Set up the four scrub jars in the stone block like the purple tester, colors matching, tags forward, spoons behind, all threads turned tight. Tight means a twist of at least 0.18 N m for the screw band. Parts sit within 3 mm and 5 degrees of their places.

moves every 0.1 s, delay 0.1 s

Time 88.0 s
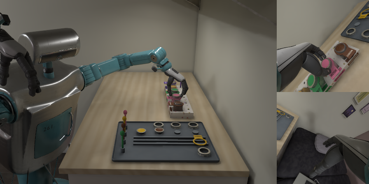C521 R426553398500600500588500453096t515488623i521606624m504606625e365559382 L547622561500600497403501524043t515483625i524426626m507426625e472594616

Lt500503500
Lt500501500
hold
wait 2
L500493500t500501500m500499500
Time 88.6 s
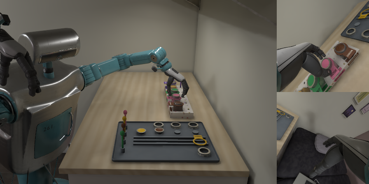C521 R426553398500600500588500453096t515488623i521606624m504606625e365559382 L547622561500600497403501524050t515486625i524420626m507421625e472594616

L500487498
L496483491500498500500
L492484481500497500500
L487489468500495500500
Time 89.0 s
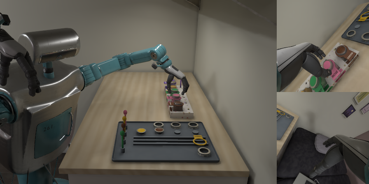C521 R426553398500600500588500453096t515488623i521606624m504606625e365559382 L546617558500600497402501522052t515486625i524420626m507420625e475592614

L483496459500492500500e517485485
L480502453501491500500e520482480
Re498499501 L478506451501490500500e523480475
L479509450501490500500
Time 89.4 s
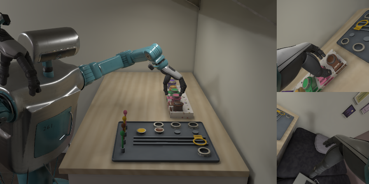C521 R426553398500600500588500453096t515488623i521606624m504606625e364558382 L539615541501600498401501511052t515487625i524420626m507420625e483585606

L480510450500490500500
L479510450500490500500
L479511451500490500500e526483452
L480513452500490500500e522483448
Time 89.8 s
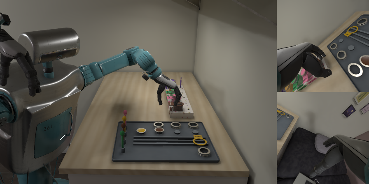C521 R426553398500600500588500453096t515488623i521606624m504606625e364558382 L530620520502600499400502496052t515487625i524420626m507420625e494578589

L480515454500490500500e518486446
L482517459500491500500
L486518466500493500500
L491517478
